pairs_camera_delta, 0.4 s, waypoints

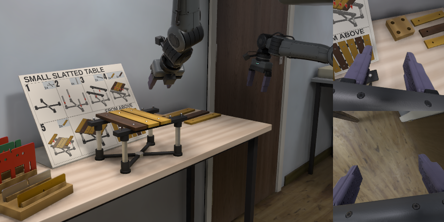R 421 -114 1739, -15 95 28, -44 -32 84, 94. L -23 -92 1256, -26 40 88, 94 -8 32, 53. Base. Camera 415, 0 -97 -24

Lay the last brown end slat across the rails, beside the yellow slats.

R: position x=+0 y=+0 z=+0 | L: position x=+48 y=-1 z=+140 rotation rx=+0.8 ry=+22.0 rz=+5.1
